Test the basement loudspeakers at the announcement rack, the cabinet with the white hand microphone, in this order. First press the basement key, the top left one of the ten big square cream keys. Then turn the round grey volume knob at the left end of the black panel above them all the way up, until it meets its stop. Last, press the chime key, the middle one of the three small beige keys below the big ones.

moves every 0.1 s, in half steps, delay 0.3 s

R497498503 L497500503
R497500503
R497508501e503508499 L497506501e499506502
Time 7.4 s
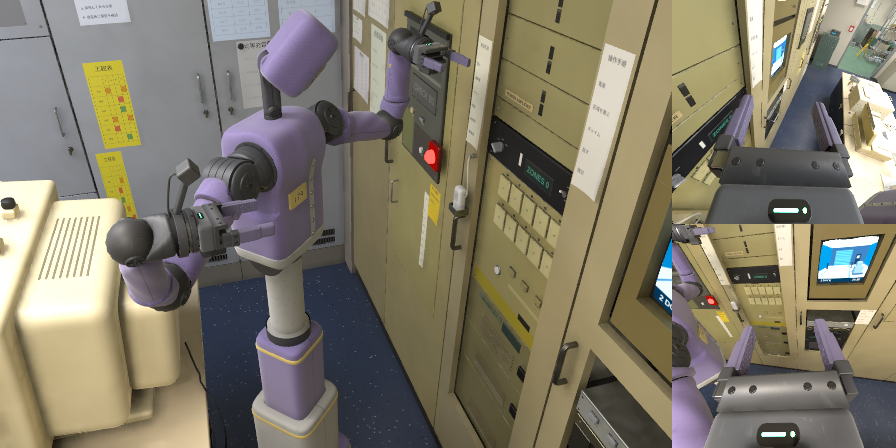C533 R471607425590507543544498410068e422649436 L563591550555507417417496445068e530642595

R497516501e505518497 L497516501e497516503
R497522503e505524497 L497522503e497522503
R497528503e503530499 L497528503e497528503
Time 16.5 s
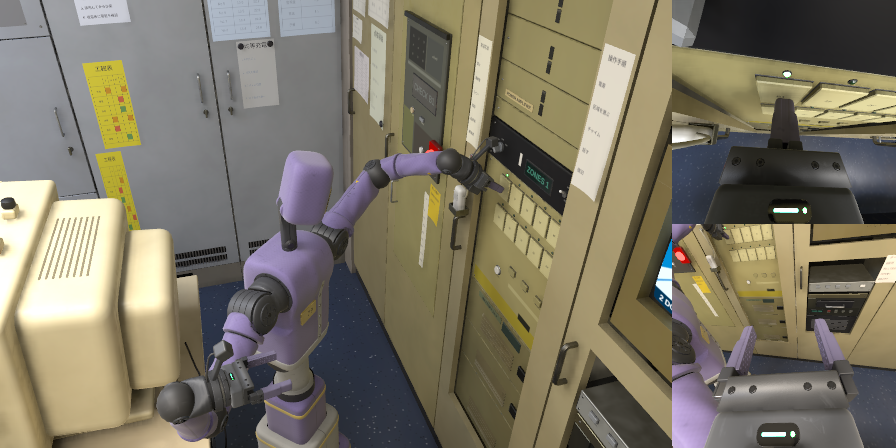C533 R472688425590508544544498410068e428731434 L605683578584553516524492403002e522681598

L473472506476490476500
L476470509479490475500
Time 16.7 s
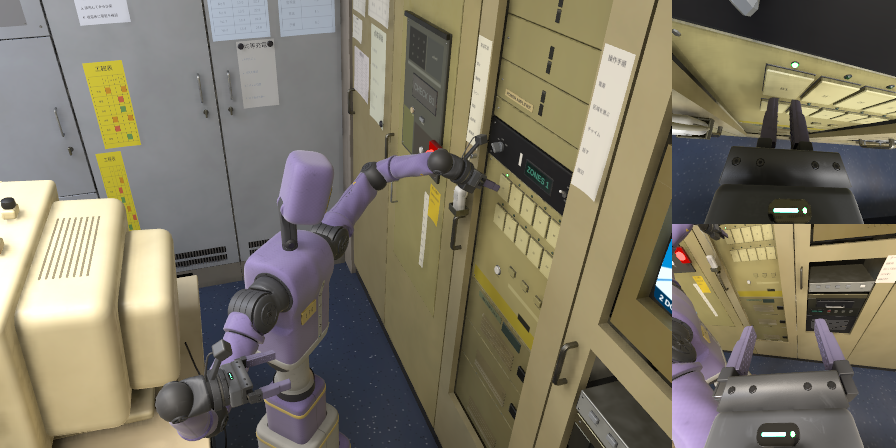C533 R471688425590508544544498410068e428732434 L601681578587546515526482405018e521685601

L477468512478490476500
L479466514478490476500
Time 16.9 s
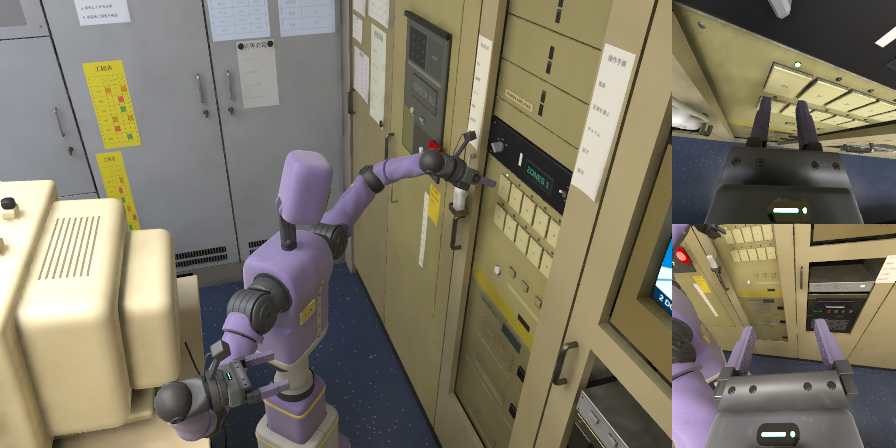C533 R471688425590507544544498410068e428731434 L598678579591539515528470409029e520689603

L483464516478490476500
L486464517478490476500
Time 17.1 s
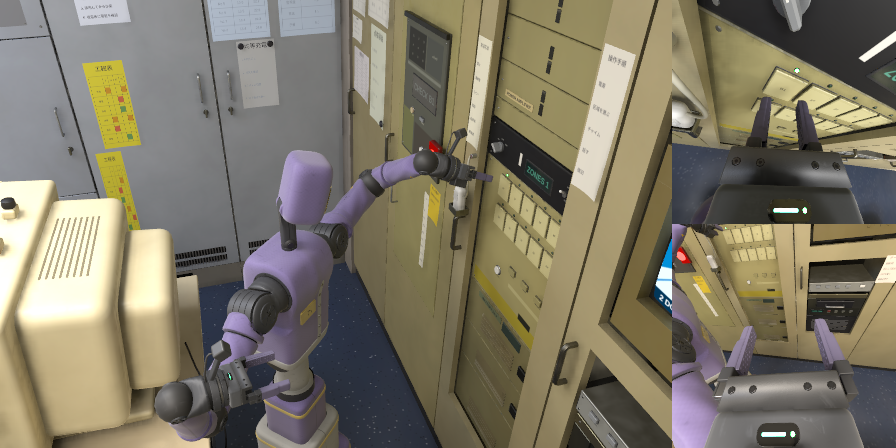C533 R471688425590508544544498410068e428731434 L596674580594532515528460412029e520693604

L490464518478490476500
L494464521479490475500
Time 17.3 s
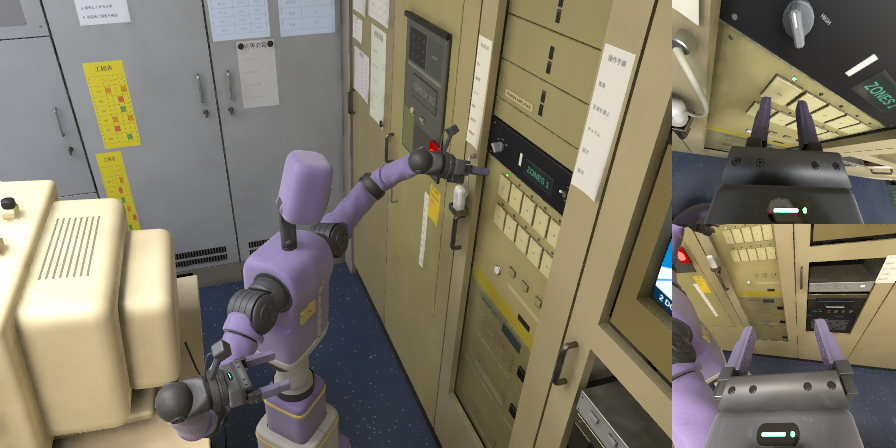C533 R471688425590508543544498410068e428731434 L594670581596524517527451417029e521695605

L502466521479490475500
L508466521478490476500
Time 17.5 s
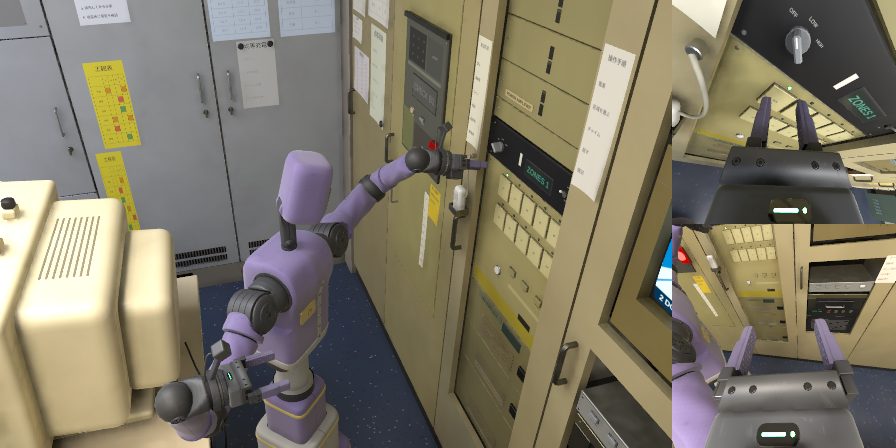C533 R471688425590507543544498410068e428731434 L593666583597517518525441423029e521697605

L519474520481492480500
L528484519486494485500
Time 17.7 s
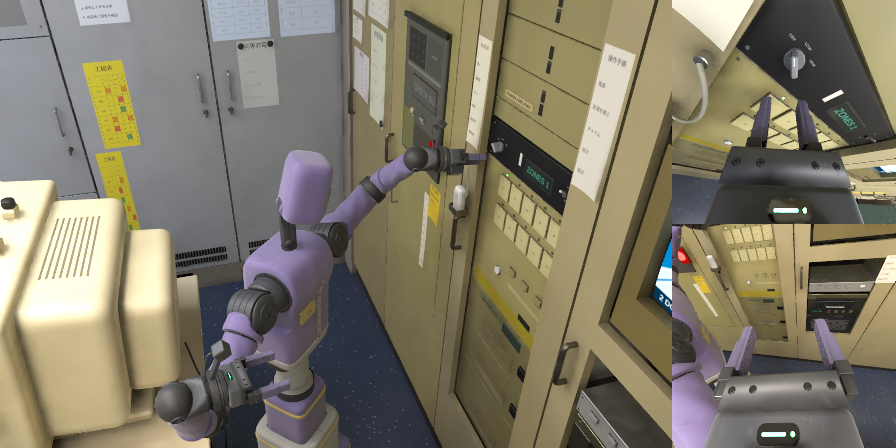C533 R471688425590507543544498410068e428732434 L594663585597509521522433429029e521698605

L531492516492496491500
L530496511
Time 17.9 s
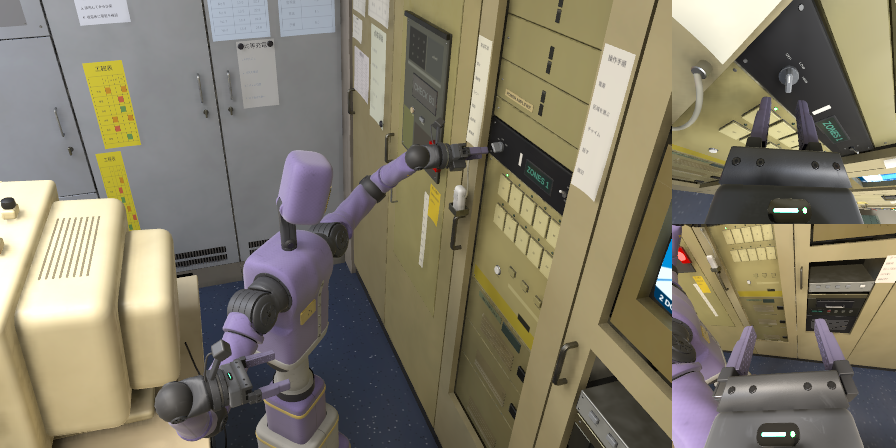C533 R471688425590507543544498410068e428732434 L596660587597503524518426435029e521696605

L525498508
L517500505
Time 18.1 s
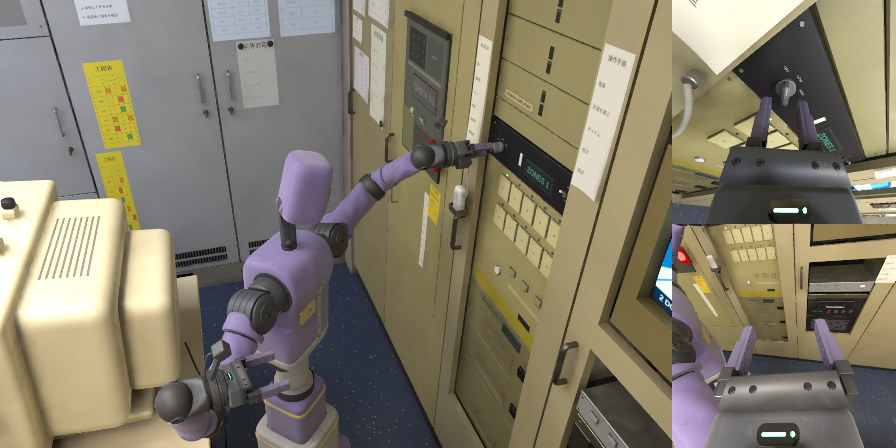C533 R471688425590507543544498410068e428732434 L600659589597501525517423438029e521694605

L507500504
hold
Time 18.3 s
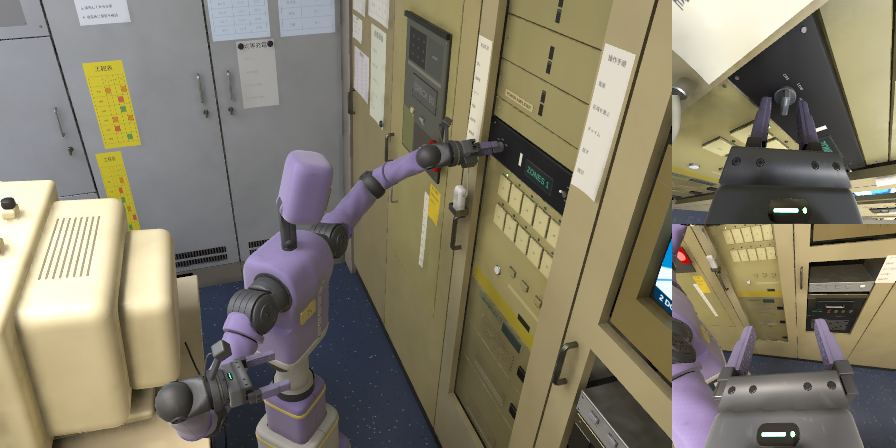C533 R471688425590507543544498410068e428732434 L604658590597500525517423438029e521692604

hold
hold
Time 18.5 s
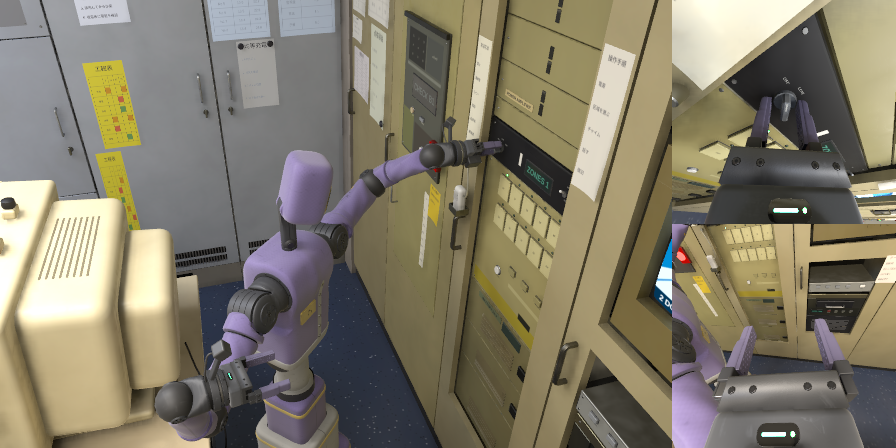C533 R471688425590507543544498410068e428732434 L605659590597500525517423438029e521691604

hold
L495498503
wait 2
L496500501
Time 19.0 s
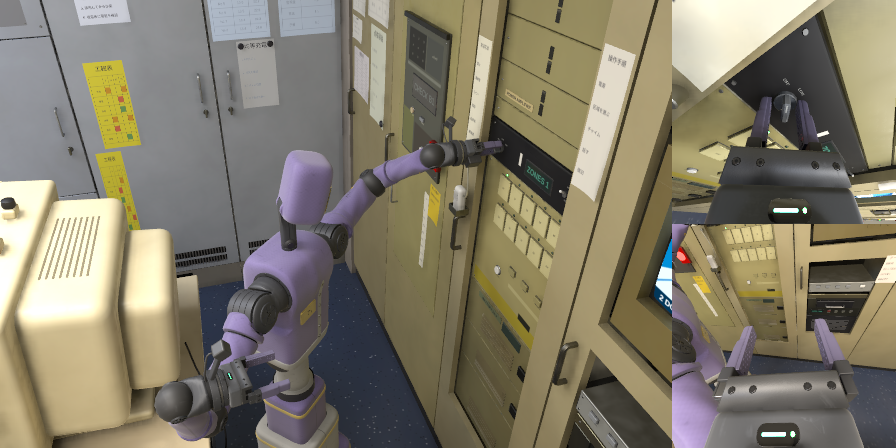C533 R471688425590507543544498410068e428732434 L605659590597500525517423438029e521691604

hold
hold
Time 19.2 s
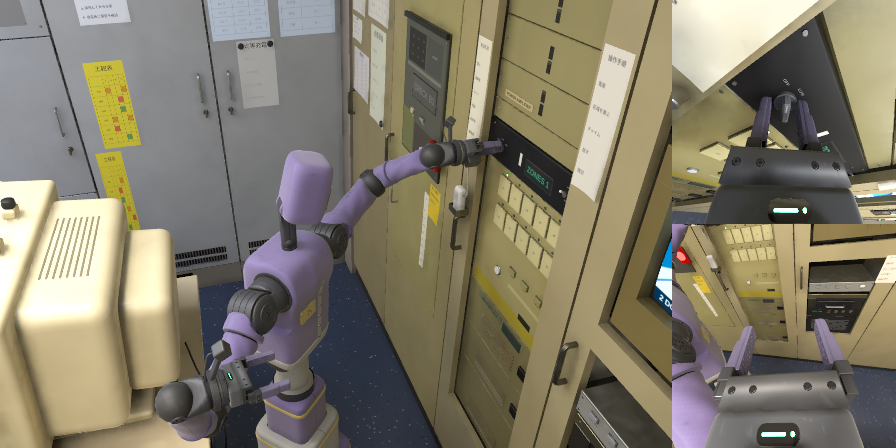C533 R471688425590508543544498410068e428732434 L604659590597500525517423438029e521691604

L497498501500500500487
L497498501500500500472
L497498501
hold
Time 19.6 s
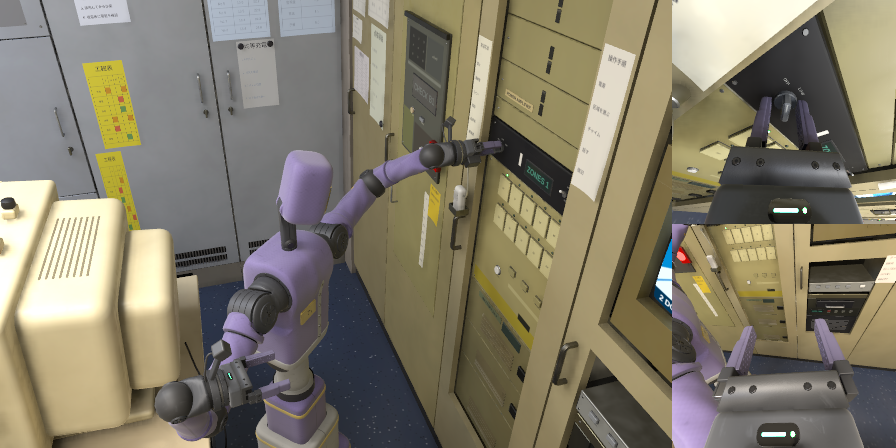C533 R471688425590508543544498410068e428732434 L604658590597500525517424438029e521691604

hold
L497500503502500501500
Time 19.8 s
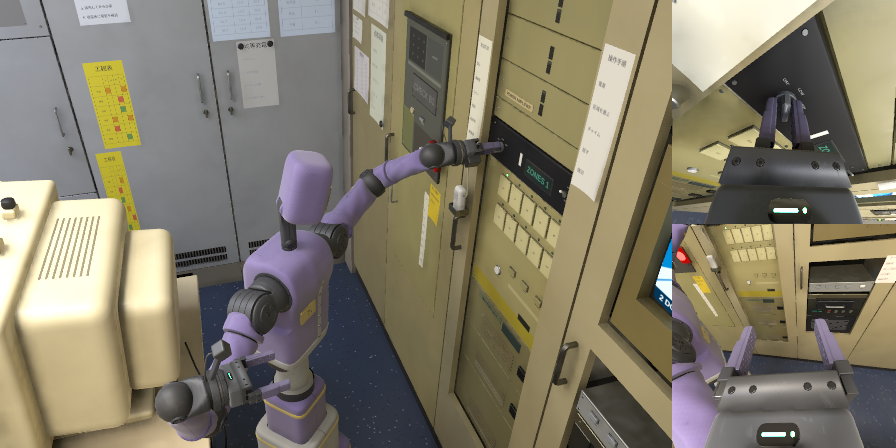C533 R471688425590507543544498410068e428731434 L604658590597500525516424438008e521691604

L497500503522500505500
L497500503545500512500
L497500503562500515500e500500500
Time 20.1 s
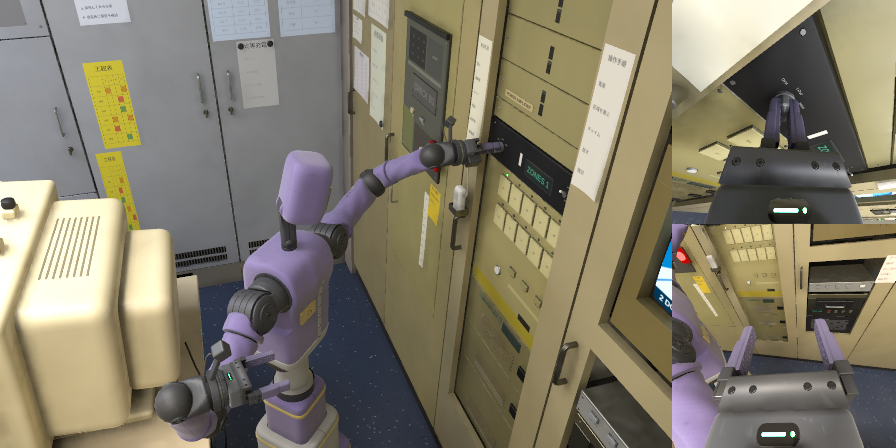C533 R471688425590507543544498410068e428732434 L604658590597500525516424437008e521691604

L497502503576500519500
L497502503585500522500
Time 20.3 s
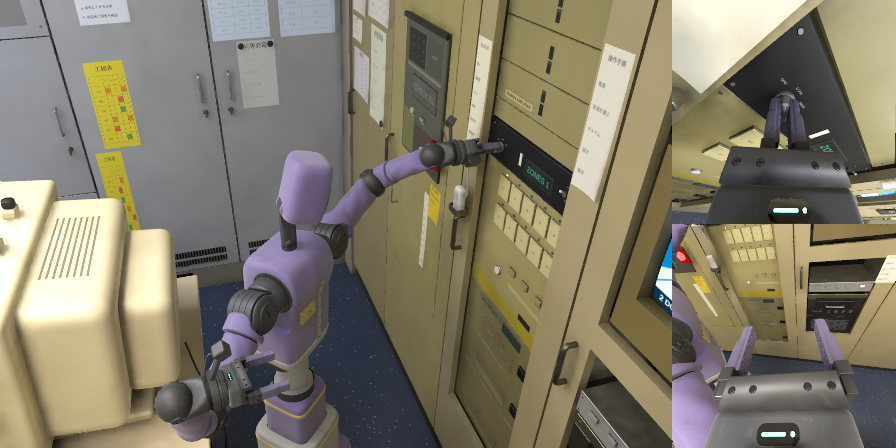C533 R471688425590507543544498410068e428732434 L604658590597500525518432429008e520691604

L497502503592500522500
L497502503592500522500
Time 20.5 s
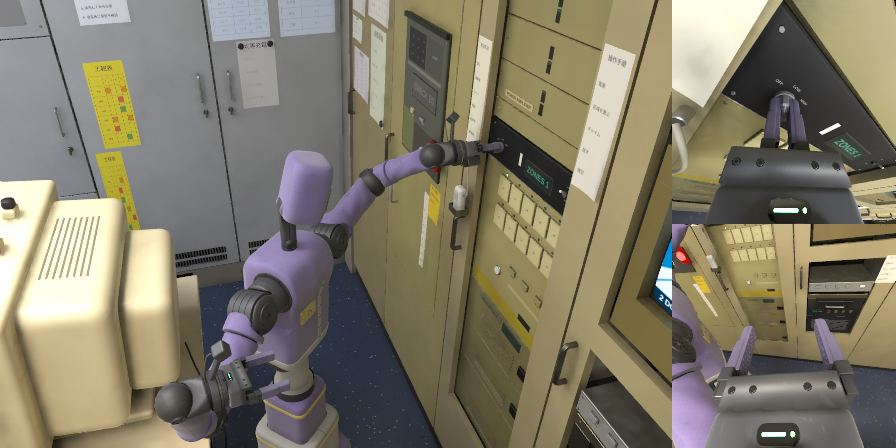C533 R471688425590507543544498410068e428731434 L604658590597500525522454414008e520691604

L497502503592500522500
L496502505587500523500
